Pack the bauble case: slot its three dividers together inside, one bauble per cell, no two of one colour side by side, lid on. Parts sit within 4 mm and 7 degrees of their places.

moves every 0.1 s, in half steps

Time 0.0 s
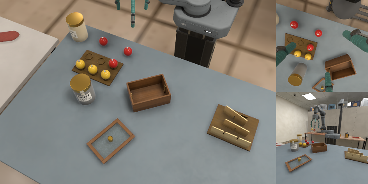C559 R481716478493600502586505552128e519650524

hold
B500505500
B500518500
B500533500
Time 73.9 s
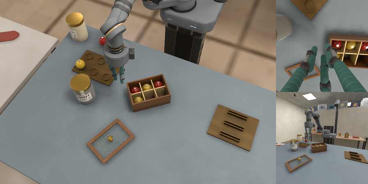C559 R462749417497600498551503586025e488673471

R417496564499502504500
R417498564499502504500
R415502565499500504500
R415506565497500503500
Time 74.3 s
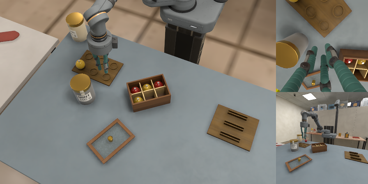C559 R443749432494600496551506586025e480670483

R415508565497500503500
R417510564499500504500e465508544
R418514563497500506500e465510541
R417520564e465512541
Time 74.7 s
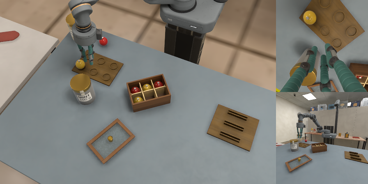C559 R425752446491599494551510585025e472671493

R420524564499500504500e463514537
R430526554499500504500e468516533
R442528544499500504500
R459532530497500503500
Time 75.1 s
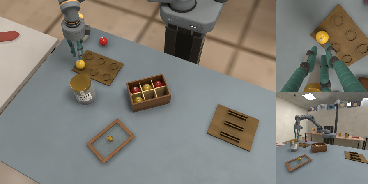C559 R411758458489599493551512585025e464675499

R475530517
R490516507
hold
R501500499
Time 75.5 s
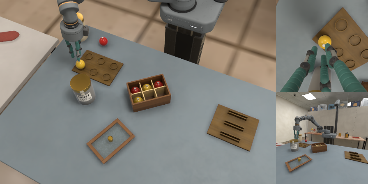C559 R408761460489599492551513585025e462676501

hold
hold
R500500500
R500510500500500500496
R501528501
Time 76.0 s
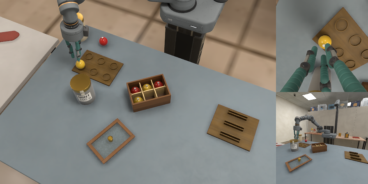C559 R408762460489599492551513585024e462677501

R500536500
R500532500
R500524500
R500514500
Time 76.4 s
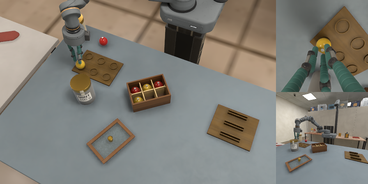C559 R409769460489599492551512585021e461679500

R500506500
hold
hold
R500500500501500501487
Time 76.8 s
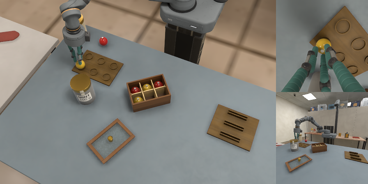C559 R408770460489599492551513585021e461679500

hold
hold
hold
hold
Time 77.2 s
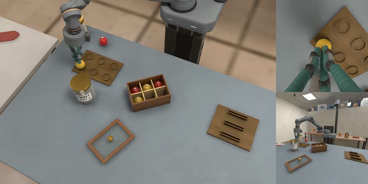C559 R409770460488599493551512585009e461679500

hold
R500500500500500500497
hold
hold
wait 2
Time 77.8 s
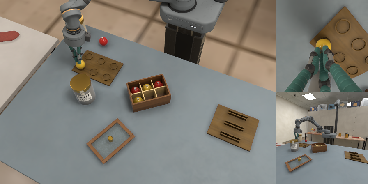C559 R409770460488599493551512585009e461679500

R504478499
R511454494
R534444483
R559446471
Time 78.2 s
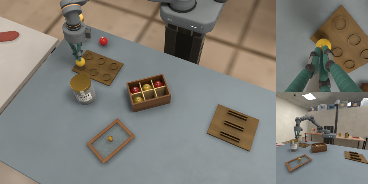C559 R412762458488599492551513585009e465675500

R579452460
R588460457
R592468456e548482488
R592474456e547486487
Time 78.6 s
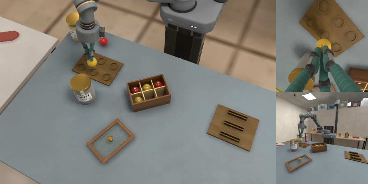C559 R430752448487599493550513585009e476668499

R593478454500500497500
R595480453
R595484453
R595486453
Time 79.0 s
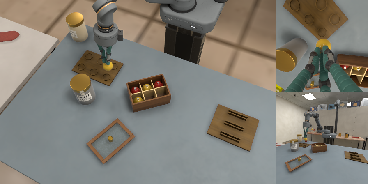C559 R451748438488599493551513585009e487664495

R595486453
R595490453
R596492452
R595494453501500499500
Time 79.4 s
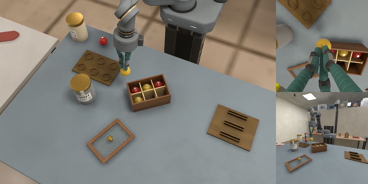C559 R472745427488599493551512585009e496663489

R597496453
R596500452e539510463
R595502453e539516460
R593504454
